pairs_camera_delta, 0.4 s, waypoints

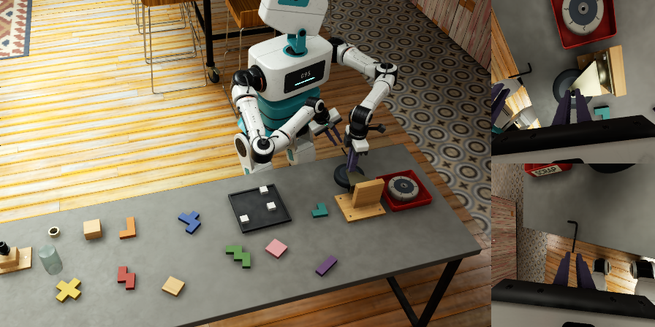R 398 -98 2143, 48 52 71, -83 52 18, 15. L 413 13 1934, 0 72 70, 17 69 -71, 12. Base. Camera 2342, 0 -71 -70

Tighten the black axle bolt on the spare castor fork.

R: rotation rx=-0.1 ry=+0.1 rz=-0.1 | L: position x=+0 y=+5 z=+4 rotation rx=+0.0 ry=+0.1 rz=+0.1 grip=-5 | base forward=+0 left=+0 turn_left=+0.0
